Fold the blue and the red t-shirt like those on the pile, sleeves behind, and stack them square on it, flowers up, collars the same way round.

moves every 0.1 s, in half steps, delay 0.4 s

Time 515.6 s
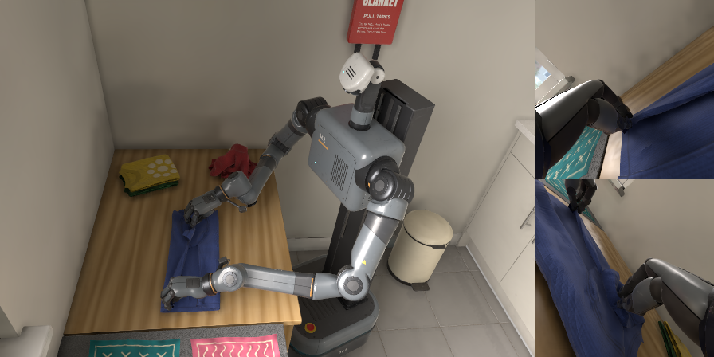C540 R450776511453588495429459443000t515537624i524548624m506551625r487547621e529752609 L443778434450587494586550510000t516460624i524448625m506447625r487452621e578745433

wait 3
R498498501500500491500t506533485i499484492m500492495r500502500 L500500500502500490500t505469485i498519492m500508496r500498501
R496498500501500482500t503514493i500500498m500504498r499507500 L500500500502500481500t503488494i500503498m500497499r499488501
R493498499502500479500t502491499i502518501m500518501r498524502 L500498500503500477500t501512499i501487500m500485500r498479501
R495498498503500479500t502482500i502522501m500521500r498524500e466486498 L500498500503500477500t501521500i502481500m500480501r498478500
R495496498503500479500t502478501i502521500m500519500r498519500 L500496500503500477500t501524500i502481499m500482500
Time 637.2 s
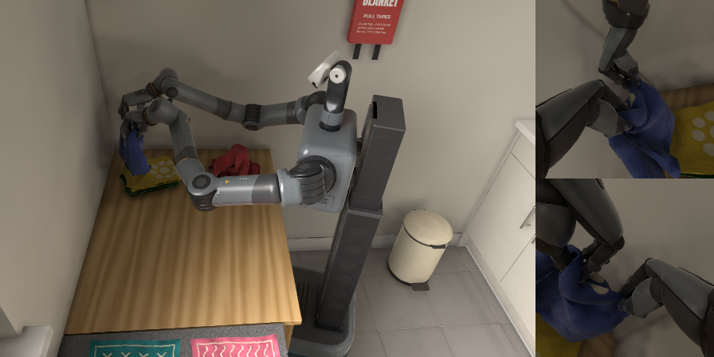C540 R381720589466594495411467468002t513535624i524551625m506555625r487549622e499720607 L392720568468595503574527438001t516463624i524445626m506445626r487451622e467701473

R536494449500516500500 L523492444497516499500
R541494444499516498500 L525494440499516498500
R541494446497516499500 L527496439499518498500
R537496455497516499500 L523496448497518499500e516492438
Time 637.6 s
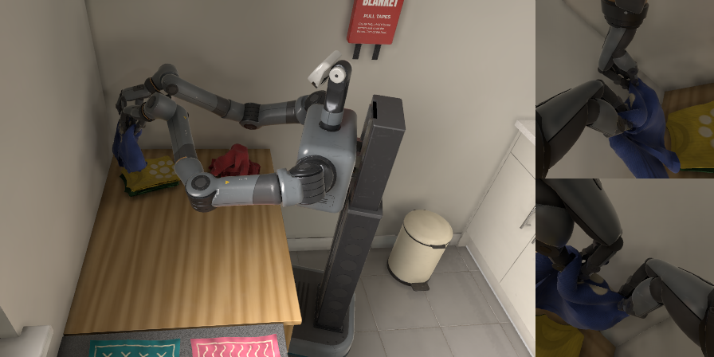C540 R381714584465593494411465472002t513535624i524551625m506555625r487549622e498719605 L392714563466594503571527435001t516462624i524445626m506445626r487451622e467699468

R530496464497516499500 L517496459497516499500
R517498479497518499500 L509498476497516499500
R503500492497518499500 L498500490497518497500
R495502498497518497500 L485500496497520497500
